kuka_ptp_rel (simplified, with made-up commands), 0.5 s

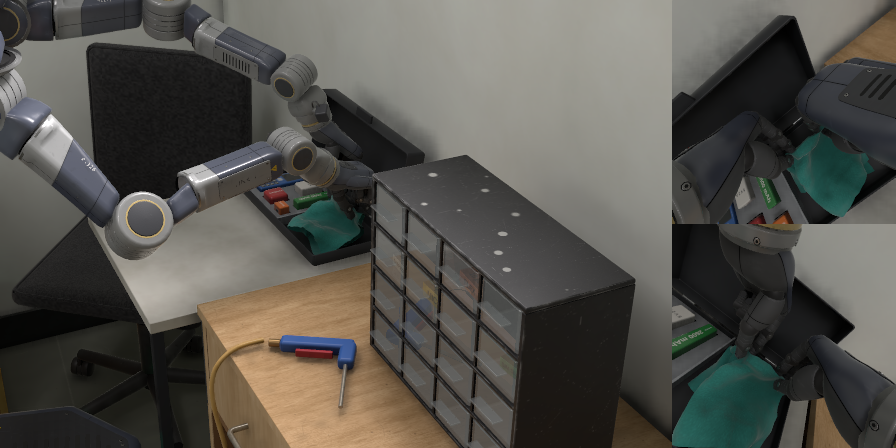R joints 20 53 -55 60 45 -45 1, 689 -72 48, 17 17 -97, 89 40 23, 0, tips 15 37 126, 25 50 126, 6 51 127, -10 43 56, -22 42 51. L joints 0 86 -108 40 85 -55 56, 668 -1 54, -20 -15 -97, -97 -12 22, 0, tips 15 -39 124, 24 -50 125, 6 -50 125, -10 -43 56, -22 -42 51. Torso joints 552. Base. Camera 314 -1838 996, 17 86 -48, 98 -19 0

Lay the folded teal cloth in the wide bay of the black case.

R: PTP_REL {A1 -0.86, A2 -0.06, A3 0.27, A4 -1.65, A5 0.30, A6 1.68, A7 -0.49}
L: PTP_REL {A1 -0.43, A2 -0.84, A3 0.40, A4 -1.95, A5 0.11, A6 0.61, A7 -1.57}
